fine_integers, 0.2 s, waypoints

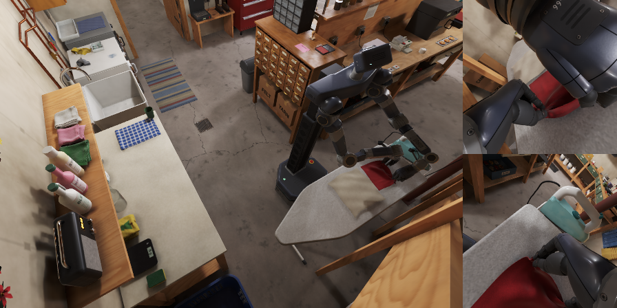R 416 170 63, 1 -14 -99, -3 99 -14, 0, tips 19 46 125, 23 57 127, 8 51 127, -12 47 122, -28 49 110. L 534 121 59, -1 -8 -100, 25 96 -8, 0, tips 16 -38 125, 17 -51 126, 7 -45 63, -10 -43 56, -22 -42 51. Base. Camera 576 -1147 1467, -48 28 -83, 54 84 -4
41551,16951,6319,-410,31279,-2170,0,1855,4579,12491,2296,5651,12739,792,5133,12738,-1245,4736,12181,-2752,4885,10957,53396,12112,5923,3990,31116,-1245,0,1564,-3784,12519,1663,-5110,12551,669,-4476,6290,-1016,-4274,5552,-2227,-4201,5088,0,0,0

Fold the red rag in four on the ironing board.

41640,17236,6344,-393,31294,-2199,0,1990,8178,10572,1905,3019,11586,455,3826,11962,-1242,4725,12176,-2748,4880,10957,53781,13399,6134,3309,31217,-1560,0,1778,-6399,11446,2173,-2627,11389,670,-4403,6341,-1026,-4293,5528,-2188,-4208,5100,-4,-4,3
